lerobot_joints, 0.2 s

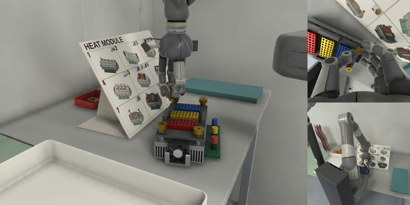R joints -46 32 -30 128 26 32 14, 451 133 113, 0 0 -100, 83 -55 0, 14, tips 0 -20 175, 30 17 178, 0 18 178, -30 17 178. Torso joints 846. Base. Camera -67 699 361, 69 -64 -35, -68 -73 0
{"j1.pos": -45.5, "j2.pos": 31.8, "j3.pos": -29.8, "j4.pos": 128.2, "j5.pos": 26.4, "j6.pos": 32.0, "j7.pos": 13.6, "grip.pos": 9, "thumb_x.pos": 0.0, "thumb_y.pos": -19.7, "thumb_z.pos": 175.5, "index_x.pos": 30.3, "index_y.pos": 17.1, "index_z.pos": 177.9, "middle_x.pos": 0.0, "middle_y.pos": 17.5, "middle_z.pos": 178.0, "ring_x.pos": -30.3, "ring_y.pos": 17.2, "ring_z.pos": 178.1, "t1.pos": 845.6, "forward.pos": 0.0, "left.pos": 0.0, "turn_left.pos": 0.0}

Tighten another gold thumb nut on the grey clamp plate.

{"j1.pos": -39.1, "j2.pos": 30.3, "j3.pos": -22.7, "j4.pos": 128.2, "j5.pos": 19.2, "j6.pos": 30.0, "j7.pos": -8.2, "grip.pos": 9, "thumb_x.pos": 0.0, "thumb_y.pos": -19.2, "thumb_z.pos": 175.6, "index_x.pos": 30.3, "index_y.pos": 17.4, "index_z.pos": 178.0, "middle_x.pos": 0.0, "middle_y.pos": 17.5, "middle_z.pos": 178.1, "ring_x.pos": -30.3, "ring_y.pos": 17.0, "ring_z.pos": 177.8, "t1.pos": 846.5, "forward.pos": 0.0, "left.pos": 0.2, "turn_left.pos": 0.0}
